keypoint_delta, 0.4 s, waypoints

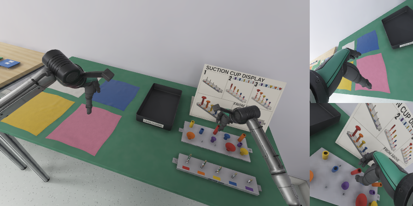R 390 544 481, -1 100 1, 28 0 96, 35, tips 15 22 124, 24 72 126, 6 73 126, -10 40 66, -22 39 60. L -188 391 425, 0 100 0, 5 0 -100, 96, tips 15 12 123, 21 -106 124, 4 -106 125, -13 -107 122, -28 -104 102. Base. Camera 619, 8 67 74, 99 -11 0

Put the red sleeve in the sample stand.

R500520500499501496501501505t500499500i500500500m500500500r500500500l501500500 L500500500
